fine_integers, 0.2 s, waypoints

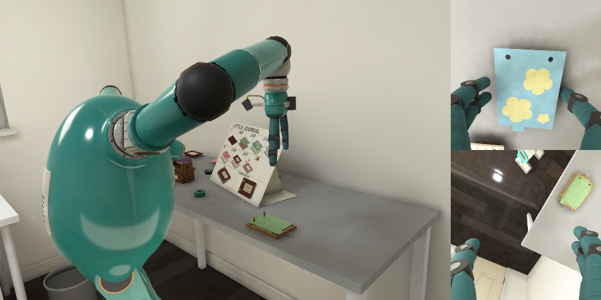R 310 -384 325, 1 0 -100, 68 73 1, 126, tips 0 -75 146, 12 74 147, -12 74 147. L 214 746 26, -5 -1 -100, 96 26 -5, 98, tips 0 58 145, 12 -57 147, -12 -57 147. Base. Camera -166 -1067 539, 43 87 -24, 89 -45 -6
31035,-38425,32528,11542,29182,84,12610,0,-7490,14558,1152,7366,14673,-1151,7366,14673,21389,74568,2576,-18892,-24730,589,9800,0,5835,14526,1152,-5682,14671,-1151,-5668,14670,0,0,0

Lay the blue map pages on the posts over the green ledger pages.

31053,-38401,32532,11540,29183,84,12610,0,-7487,14560,1151,7360,14675,-1152,7360,14675,21398,74567,2597,-18893,-24730,586,7633,0,4535,14526,1152,-4482,14671,-1152,-4468,14670,3,7,-2
